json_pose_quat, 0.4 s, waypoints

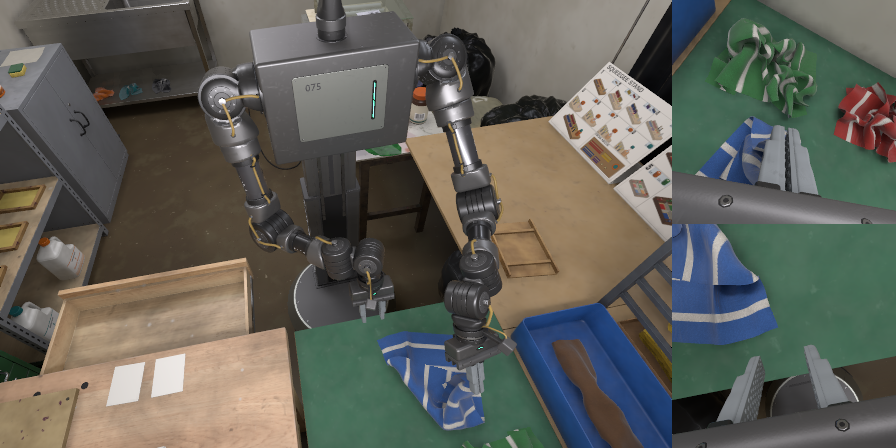R 451 0 932, 29 -1 -96, -4 -100 -1, 40. L 701 161 1011, 64 0 -77, 15 -98 13, 2. Base. Camera 858 -161 1864, -62 11 -77, 22 97 -4
{"right": {"position": [0.451, 0.000, 0.932], "rotation": [0.000, -0.989, 0.018, -0.149], "gripper": 0.040}, "left": {"position": [0.701, 0.161, 1.011], "rotation": [0.035, 0.935, 0.096, 0.341], "gripper": 0.002}, "base": [0.000, 0.000, 0.000]}

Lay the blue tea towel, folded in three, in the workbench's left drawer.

{"right": {"rotation": [-0.002, -0.988, 0.015, -0.153]}, "left": {"position": [0.696, 0.162, 0.996], "rotation": [0.029, 0.941, 0.066, 0.331], "gripper": 0.000}, "base": [0.000, 0.000, 0.001]}
